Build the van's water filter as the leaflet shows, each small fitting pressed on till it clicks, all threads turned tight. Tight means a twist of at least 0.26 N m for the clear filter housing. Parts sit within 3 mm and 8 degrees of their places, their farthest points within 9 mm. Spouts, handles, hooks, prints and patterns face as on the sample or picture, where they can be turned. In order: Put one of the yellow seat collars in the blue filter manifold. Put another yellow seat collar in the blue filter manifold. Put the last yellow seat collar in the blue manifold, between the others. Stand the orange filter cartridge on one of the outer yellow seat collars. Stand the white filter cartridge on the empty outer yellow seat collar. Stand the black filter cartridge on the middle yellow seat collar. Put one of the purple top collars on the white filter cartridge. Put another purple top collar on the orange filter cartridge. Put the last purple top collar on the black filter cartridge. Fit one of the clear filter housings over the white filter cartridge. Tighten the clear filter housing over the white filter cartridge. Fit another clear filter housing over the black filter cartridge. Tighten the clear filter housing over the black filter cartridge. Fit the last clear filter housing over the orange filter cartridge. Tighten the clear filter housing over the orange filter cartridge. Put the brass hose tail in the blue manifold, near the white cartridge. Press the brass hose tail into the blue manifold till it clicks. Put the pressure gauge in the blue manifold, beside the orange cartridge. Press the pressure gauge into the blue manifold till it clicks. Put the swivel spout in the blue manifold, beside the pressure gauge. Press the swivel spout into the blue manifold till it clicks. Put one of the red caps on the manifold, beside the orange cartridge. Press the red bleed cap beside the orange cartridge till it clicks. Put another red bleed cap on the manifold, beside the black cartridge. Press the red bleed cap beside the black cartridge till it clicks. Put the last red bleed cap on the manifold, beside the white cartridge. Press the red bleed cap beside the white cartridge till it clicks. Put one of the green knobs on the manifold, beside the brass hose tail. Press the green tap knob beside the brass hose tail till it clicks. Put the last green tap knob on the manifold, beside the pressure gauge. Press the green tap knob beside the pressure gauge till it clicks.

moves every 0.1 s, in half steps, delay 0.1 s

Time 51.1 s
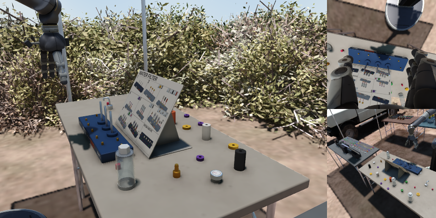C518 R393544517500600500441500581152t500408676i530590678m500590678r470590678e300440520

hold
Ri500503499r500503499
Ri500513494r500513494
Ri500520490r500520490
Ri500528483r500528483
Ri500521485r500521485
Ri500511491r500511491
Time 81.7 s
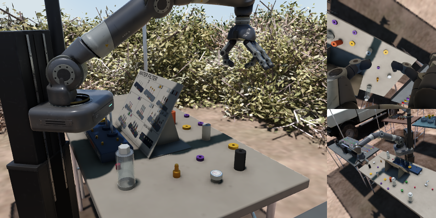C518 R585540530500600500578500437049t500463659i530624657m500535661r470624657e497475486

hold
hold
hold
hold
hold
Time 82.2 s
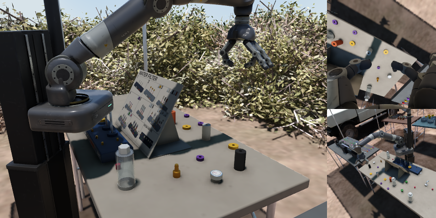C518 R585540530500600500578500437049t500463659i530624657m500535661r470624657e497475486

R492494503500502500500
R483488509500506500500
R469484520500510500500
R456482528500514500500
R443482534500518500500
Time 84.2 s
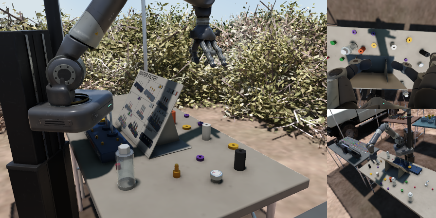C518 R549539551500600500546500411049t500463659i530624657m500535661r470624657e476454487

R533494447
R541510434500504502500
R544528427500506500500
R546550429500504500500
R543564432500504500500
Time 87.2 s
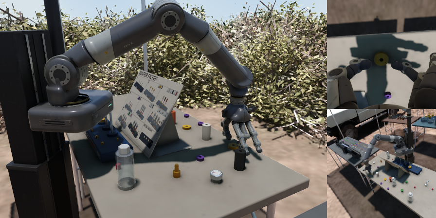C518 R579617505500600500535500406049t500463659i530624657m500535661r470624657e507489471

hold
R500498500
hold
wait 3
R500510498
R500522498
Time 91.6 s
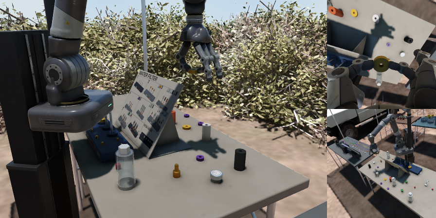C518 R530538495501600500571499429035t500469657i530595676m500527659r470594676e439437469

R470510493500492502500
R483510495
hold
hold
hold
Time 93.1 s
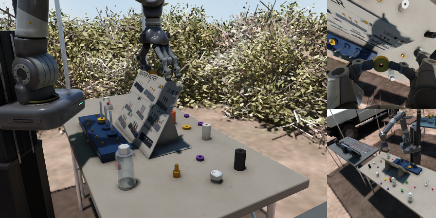C518 R487540509500600500578500437035t500469657i530595676m500527659r470594676e399436478

B437496523
B440497519
B445497516
R502502498 B453497514
B463497510
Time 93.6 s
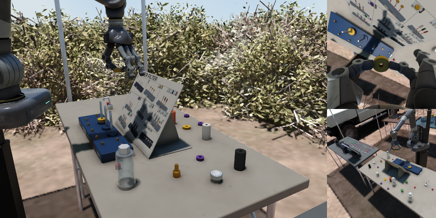C518 R452540520500600500583500445035t500469657i530595676m500527659r470594676e367436483

B473498504
B484498500
R504500498
hold
hold
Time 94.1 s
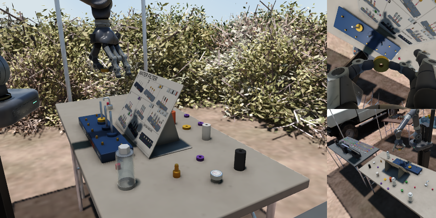C518 R444540520500600500584500445035t500469657i530595676m500527659r470594676e359436483

hold
hold
hold
hold
hold
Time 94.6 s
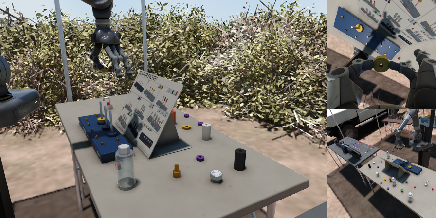C518 R444540521500600500584500446035t500469657i530595676m500527659r470594676e360436483

R498510500 B500500500
R498522498
R500540498
R500558498
R500576498
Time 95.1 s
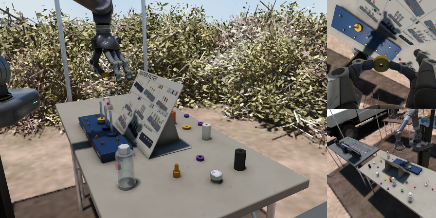C518 R444549520500600500584500446035t500469657i530595676m500527659r470594676e364437482

R500588500
R498592500
R498590500
R500580500
R500568500
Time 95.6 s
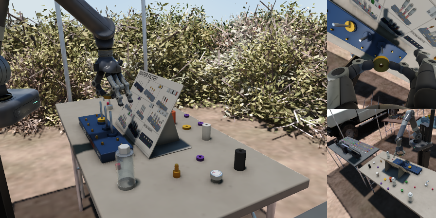C518 R444573520499600500584500446035t500469657i530595676m500527659r470594676e379441481

R500548500
R500528500
R500512500
hold
hold
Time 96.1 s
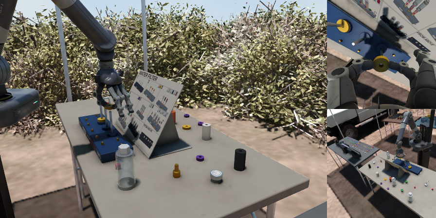C518 R444581521500600500584500446035t500469657i530595676m500527659r470594676e384444481

hold
R500508500
R502518500
R502520500
R500516500
R500518500
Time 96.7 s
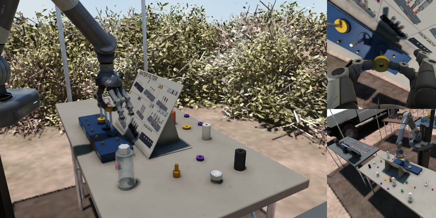C518 R444584521500600500584500446035t500469657i530595676m500527659r470594676e387445482

R500524500
R500534500
R500544500
R498552500e540524502
R500556500
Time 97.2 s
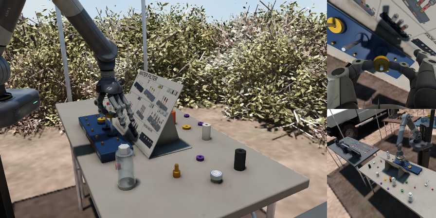C518 R444594521500600500584500446035t500469657i530595676m500527659r470594676e395449482

R500552500
R500546500t500506499m500488495
R500538498
R500530500
R500522500
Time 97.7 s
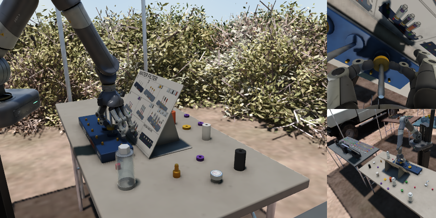C518 R444607521500600500584500446035t500469658i530595676m500527659r470594676e404455485

R500516500
hold
R498502500
hold
hold
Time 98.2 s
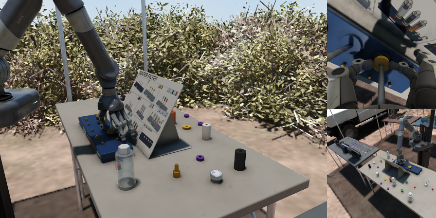C518 R444610521500600500584500446035t500469658i530595676m500527659r470594676e405456486

R500502500t500505498m500492497
Rt500502499m500497499
R500502500t500499500m500501500
Rt500498500m500502500
Rt500496500m500503500
Rt500495500m500503499
Rt500496500m500503500
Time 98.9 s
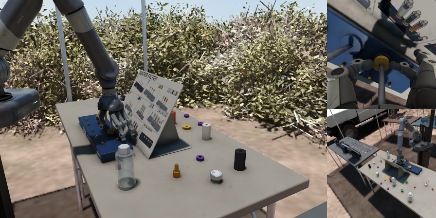C518 R444610521500600500584499446041t500466658i530595676m500530659r470595676e405456487

Rt500498500
R500500500t500498501i500508496m500503502r500506497
R500490500t500499501i500517491r500520489
R500476500i500517490m500502501r500518490
R500452500i500516489r500521486
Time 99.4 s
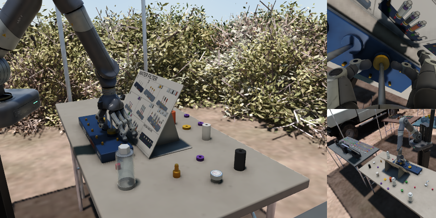C518 R444607521500600500584500446048t500462659i530609669m500534661r470610668e403455486

R500432498i500514490r500513490
R500414500r500509492
R500404500i500506495r500504496
R500398500i500502498r500503498
R500398500i500502498
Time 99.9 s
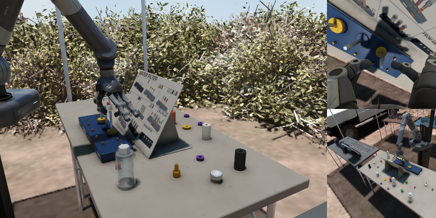C518 R444583521501600500584500446049t500462659i530622660m500535661r470624657e386444482

R500398500i500504496
R500398500
R500398500
R502400500i500503497
R502410500
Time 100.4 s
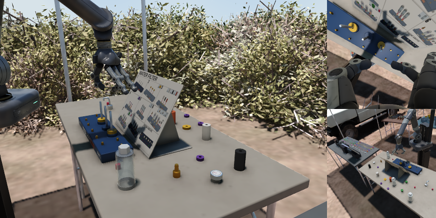C518 R444555521501600500584500446049t500463659i530621660m500535661r470625657e366438482

R502424500
R500446500i500503497
R500466500
R500486500
R502496500i500503497
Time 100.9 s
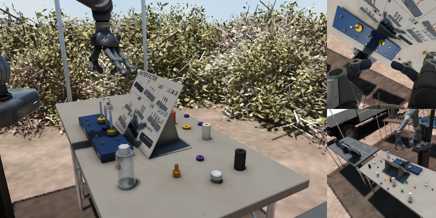C518 R444542521500600500584500446049t500463659i530620661m500535661r470625657e360436483

hold
Ri500503497
Ri500503497
Ri500503497 B506500504
Ri500507494 B516500512
B528501523
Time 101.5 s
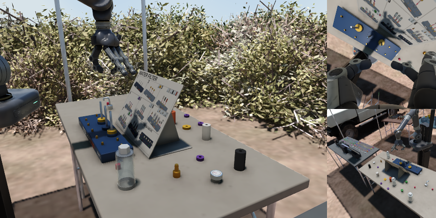C518 R445542521500600500584500446049t500463659i530617663m500535661r470625657e363436484

Ri500508493 B538501532
R502500502i500503497 B547502537
B554502542
B559503546
B563503549
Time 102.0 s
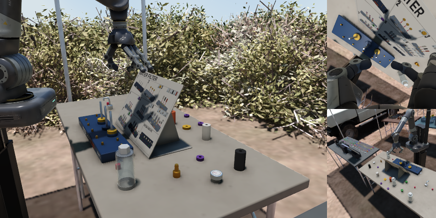C518 R463542538500600500591500458049t500463659i530625657m500535661r470625657e389436490

B565503549
B565503548
B561503546
B556503542
B549502536
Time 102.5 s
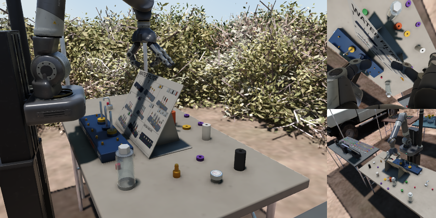C518 R486542565500600500597500475049t500463659i530625657m500535661r470625657e420436504

B541502529
B532501523
B521501514
R499498497 B509501506
hold
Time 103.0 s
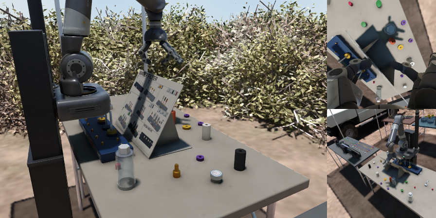C518 R495542580500600500599500484049t500463659i530625657m500535661r470625657e434437511

hold
hold
R502502501
hold
hold
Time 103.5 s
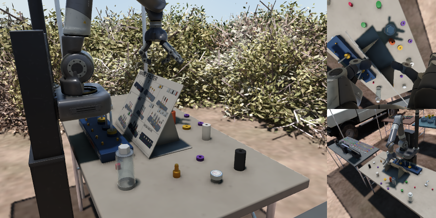C518 R495542579500600500599500484049t500463659i530625657m500535661r470625657e433436511

hold
hold
R505494498500494500500 B500500500
R511490494500486500500
R522488490500478500500
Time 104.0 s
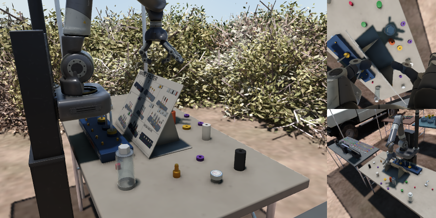C518 R496541579500600500599500490049t500463659i530625657m500535661r470625657e433436511

R531490485500468500500
R537502481500458500500
R542514479500452500500
R545530478500452500500
R544542480500452500500
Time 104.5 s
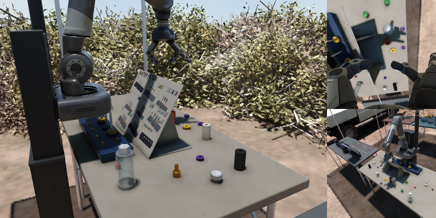C518 R506543574500600500596500529049t500463659i530625657m500535661r470625657e439438511

R541550481500454500500
R541554481500456500500
R537560481501458498500
R536566483501460498500
R533572484501460498500
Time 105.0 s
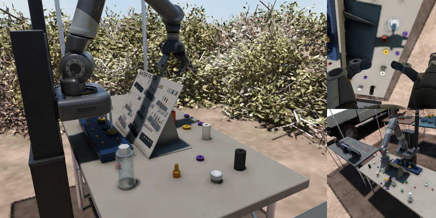C518 R517559569499600500575500566049t500463659i530625657m500535661r470625657e453442512

R533574484500462500500
R531574483500464500500
R533574484501464498500
R533574484501464498500e560534492
R533574484501464498500
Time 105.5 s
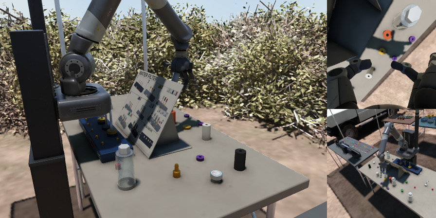C518 R526580565499600500546501589049t500463659i530625657m500535661r470625657e471450511

R529578484501468498500
R522580490501474498500
R516586494501482498500
R511592494501488498500
R503586497
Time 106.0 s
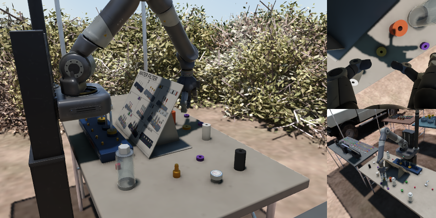C518 R532604562499600500525500597049t500463659i530625657m500535661r470625657e487462513

R501574498
R499554502
R500534500
R499514497
R498502499
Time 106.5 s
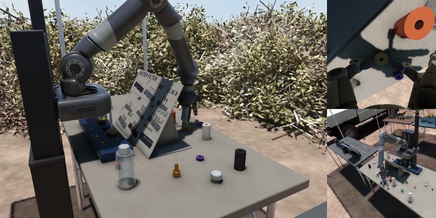C518 R533617561500600500525500597049t500463659i530625657m500535661r470625657e493470516

hold
hold
R500512500
R498522499
R500526500
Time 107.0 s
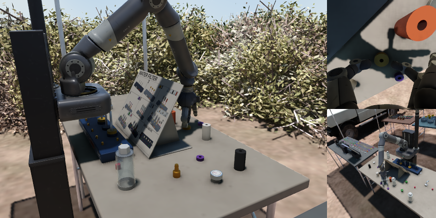C518 R532620562500600500525500597049t500463659i530625657m500535661r470625657e494471517

R500522500
R500518500
R500514500
hold
Rm500501501
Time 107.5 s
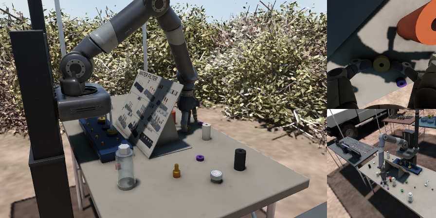C518 R532623562500600500525500597049t500463658i530625657m500535660r470625657e495473519

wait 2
Rt500508500m500492500
Rt500502500i500499501m500498499
Rt500504498i500495504m500493497r500497502
Rt500508497i500493506m500488496r500493506
R500496500i500492506m500487496r500493506
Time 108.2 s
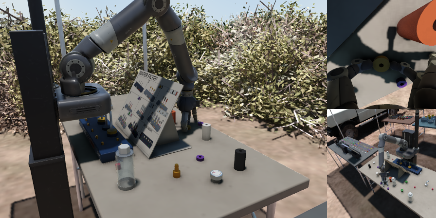C518 R532624561500600500525500597038t500467657i530621660m500528658r470622660e496474519

R500482500t500508498i500492506m500490497r500492506
R500460500i500492506m500490497r500492506
R500438500i500492505r500492506
R498418499i500492505r500492505
R500402500i500492505m500489496r500492505
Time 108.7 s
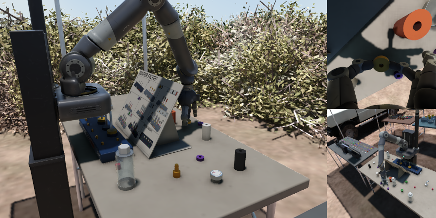C518 R532611562500600501525499597036t500469657i530609668m500528659r470610669e489465515

R501394498499498502500i500492505r500493504e453450468
R500394496499494502500i500492505r500493504e451452468
R497402486499490502500i500491504r500494503e449456471
R495410476499482502500e447460470
R496418465499472502500i500495502r500496502e446464468
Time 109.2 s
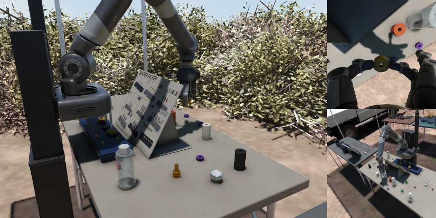C518 R532583559500600500516500599036t500469657i530596675m500528659r470600674e474452506

R493424456500466500500r500496502e447466466
R491428450499462502500
R492430448499460502500
R491430450499460502500
R491430450499462502500
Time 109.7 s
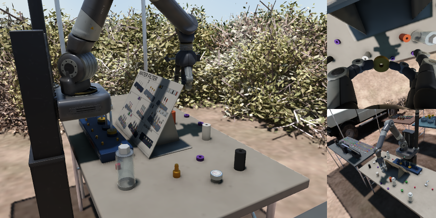C518 R529562546500600500480500598036t500469657i530594676m500528659r470596676e458443499

R492430448499462502500
R492430448499460502500
R491430450499460502500
R491430450500460500500
R493438447500460500500
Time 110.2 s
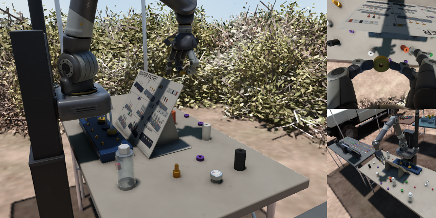C518 R527543532500600501445500583036t500469657i530594676m500528659r470596676e440437500

R491454446499458502500
R492474448497460501500
R493494451497464501500
R493508462499470502500
R496512474500480500500
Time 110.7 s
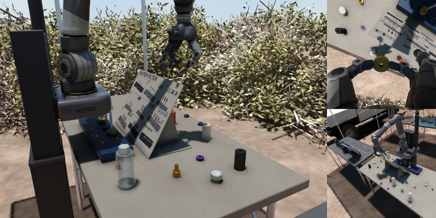C518 R524537519500600500419500559036t500469657i530594676m500528659r470596676e433436502

R498510484500490500500
hold
hold
hold
B498500503
B492500511
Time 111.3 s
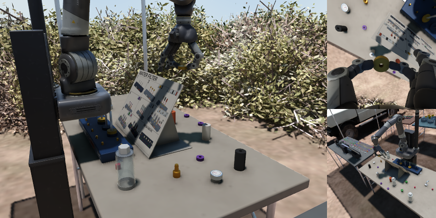C518 R524539517500600500416500555036t500469657i530594676m500528659r470596676e432436502

B483500524
R496498500 B475499537
B467499548
R499500502498498499500 B460498556
R498500499 B455497564
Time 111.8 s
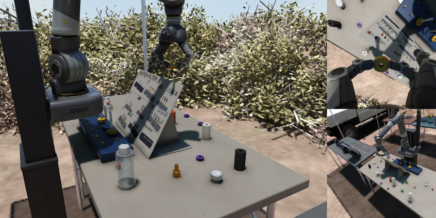C518 R509539526500600500410500544036t500469657i530594676m500528659r470596676e418436499

B451497570
B448496572
B447496575
R500498500 B447496574
B449496571
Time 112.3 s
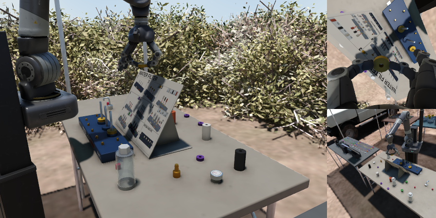C518 R473539538500600499401500517036t500469657i530594676m500528659r470596676e392436487

B452497566
B456497559
R503502498501500502500 B462498553
B469498543
B477499532
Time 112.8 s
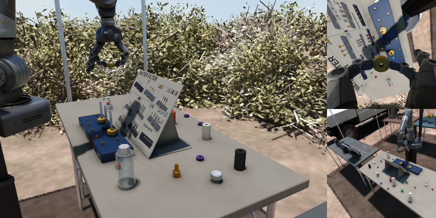C518 R440538540500600500400500493036t500469657i530594676m500528659r470596676e375436473

B485499520
R504500503 B493499509
R504500500
hold
hold
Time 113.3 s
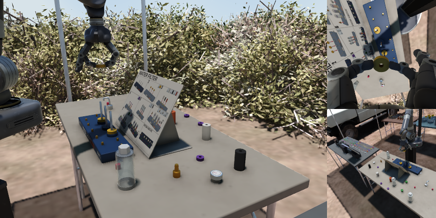C518 R434539539500600500401500488036t500469657i530594676m500528659r470596676e372436470

R498500501
hold
hold
hold
hold
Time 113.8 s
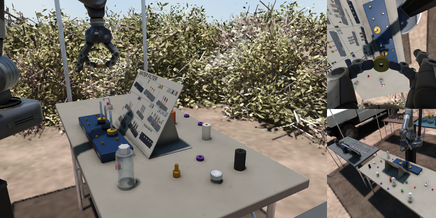C518 R433539540500600500401500488036t500469657i530594676m500528659r470596676e373436470

R500510500 B500500500
R501522502
R501542502
R501560502
R500578500
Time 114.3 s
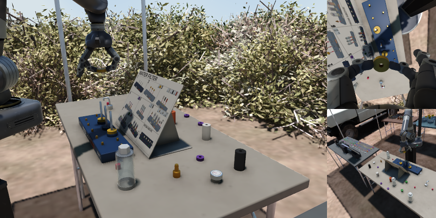C518 R434548540500600499401499488036t500469657i530594676m500528659r470596676e378437470

R500590500
R500596500
R500594500
R499584498
R497570499
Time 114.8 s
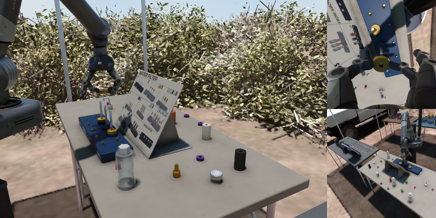C518 R434573540499600499401499488036t500469657i530594676m500528659r470596676e394441475

R500550500
R500530500
R499514498
hold
hold
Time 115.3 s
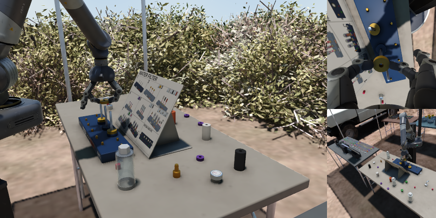C518 R434581540500600500401500488036t500469657i530594676m500528659r470596676e400444477

hold
R502510499
R502518499
R503520501
R501516502
